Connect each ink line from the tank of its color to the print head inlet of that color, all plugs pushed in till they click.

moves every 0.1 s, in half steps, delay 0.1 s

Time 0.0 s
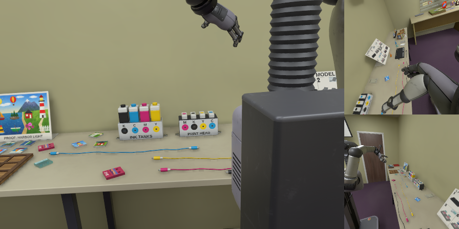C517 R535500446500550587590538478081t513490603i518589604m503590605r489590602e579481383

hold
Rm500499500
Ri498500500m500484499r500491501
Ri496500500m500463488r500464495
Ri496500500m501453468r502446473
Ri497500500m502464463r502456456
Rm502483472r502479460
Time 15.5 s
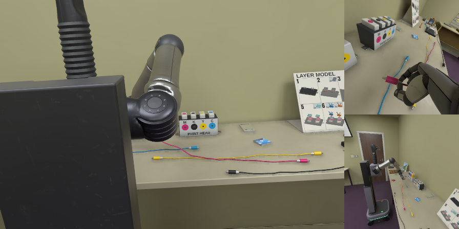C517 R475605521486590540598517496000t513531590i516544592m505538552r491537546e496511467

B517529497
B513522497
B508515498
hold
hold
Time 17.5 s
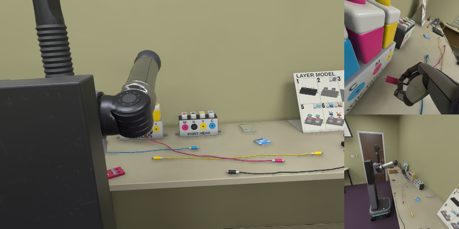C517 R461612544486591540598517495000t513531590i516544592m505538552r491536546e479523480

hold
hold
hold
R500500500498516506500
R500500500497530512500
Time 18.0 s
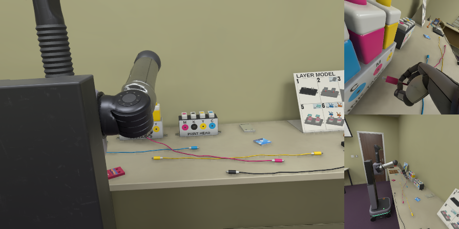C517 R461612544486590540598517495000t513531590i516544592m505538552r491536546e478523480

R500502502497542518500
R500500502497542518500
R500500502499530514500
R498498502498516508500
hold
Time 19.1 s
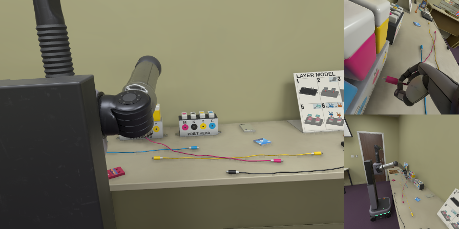C517 R461613545490590542592524470000t513531590i516544592m505538552r491536546e477528482

R498496508503498486500
R498498508
R501498510
R499498510
R499498510
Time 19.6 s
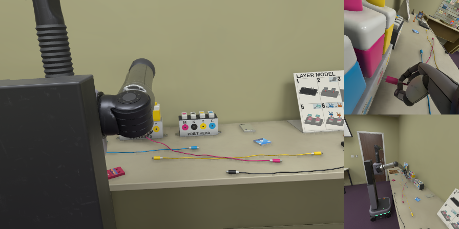C517 R461613548498590544594516471000t513531590i516544592m505538552r491536546e473530482

R497498510
R497498512
R497498516t504511495i503489493
R497498520t504513493i503487491
R497498524t504514492i503486490
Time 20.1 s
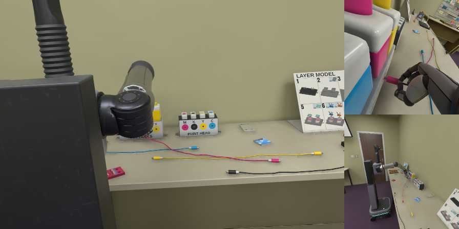C517 R461613550498590544594516471000t512531590i516544592m505538552r491536546e472532483

R498498528t505516491i504484488
R496498530t506516490i504482486
R495500524t506516490
Rt506515492
Rt506514493
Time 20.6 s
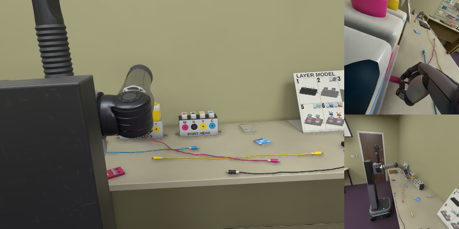C517 R460613552498590543594516471000t511535587i516545592m505538552r491536546e470535483

hold
hold
hold
R500496504t506511494i504483487m500499501r500500501
R499498490t505503499i502492494m500498503r500499504
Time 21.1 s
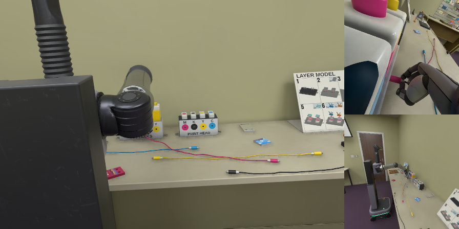C517 R460613552498590543594516471000t511535587i516545592m505538552r491536546e470535483

R499496482t504493503i500504498m500499505r500498507
R499492476t503490503i499509499m500500505r500500506
R501484474t502489503i498510499m500500505r500499506
R501474474500498500500m500500505
R502464468500494500500t500498501i499502500m500500504
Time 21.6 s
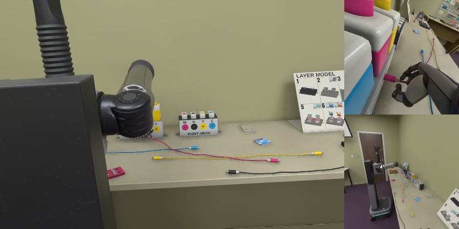C517 R460612549498590544594516471008t515525590i515554591m505537559r491534555e472531483

R508456458502484500500m500500503
R519458445502466498500
R530466434504448496500
R538478432504436494500e561418451
R538488434506430494500
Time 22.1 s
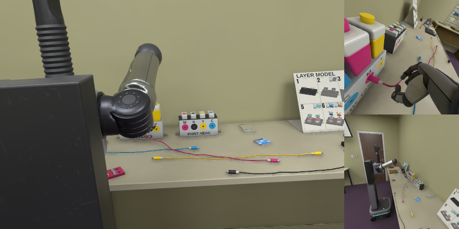C517 R464604539490589544599515493009t515524591i515555591m505537562r491534556e480517478

R539494438504430494500
R537498440504430496500
R535500444504430496500
R535500446504430496500
R533500448504428494500
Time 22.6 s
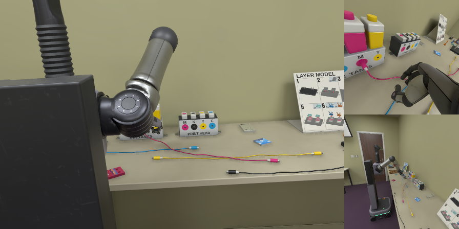C517 R472603526472588538590511543009t515525591i515555591m505537562r491534556e494505467

R533500450506430494500
R533502450506430494500
R535502450506430494500
R535502448506428494500
R535504446506428496500
